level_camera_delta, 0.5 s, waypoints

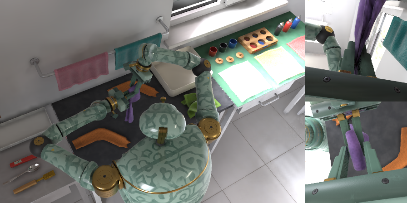R -16 1135 843, -28 94 -21, -61 0 79, 27. L -12 1168 844, 79 5 60, -61 1 80, 7. Base. Camera 1451, 5 83 56, 100 -6 0

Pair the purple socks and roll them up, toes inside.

R500501499500500500489 L500500500500500500501 B500500500
